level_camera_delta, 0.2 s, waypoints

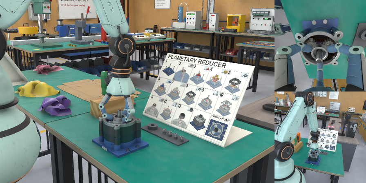R -57 359 920, -3 100 -3, 99 4 11, 43, tips 0 -32 133, 25 13 131, -25 13 132. Base. Camera 452, 0 27 96, 100 0 0

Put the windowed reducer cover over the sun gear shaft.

R500500500500500500505t500498500i502502501m498501500 B500500500
